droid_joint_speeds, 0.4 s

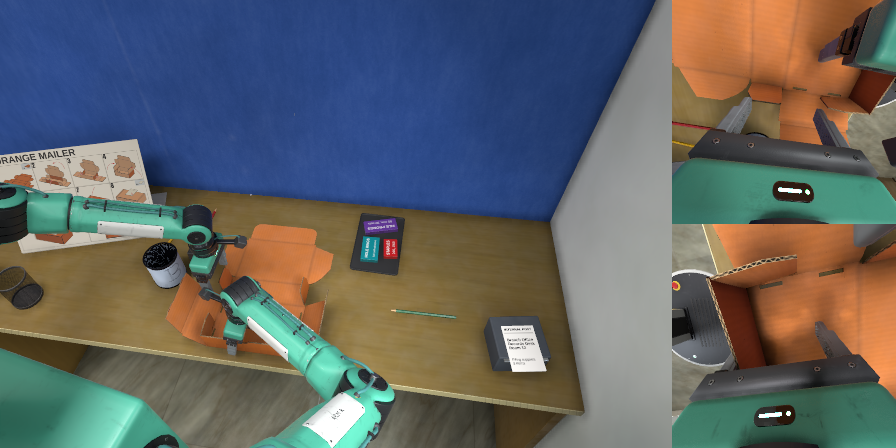R joints 42 12 -76 81 51 -71 -35, 500 62 15, -1 25 -97, 99 15 3, 89. L joints 74 30 -104 86 77 -68 -21, 595 153 102, -1 1 -100, -99 -15 1, 92. Torso joints 752. Base. Camera 57 -398 1094, 61 23 -76, 32 -95 -4

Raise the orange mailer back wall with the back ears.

[0.00, 0.00, 0.00, 0.01, 0.00, 0.00, 0.01, 0.19, -0.17, -0.12, -0.04, -0.32, -0.03, 0.18, -0.14, 0.16, -0.001, 0.000, 0.000, 0.000]
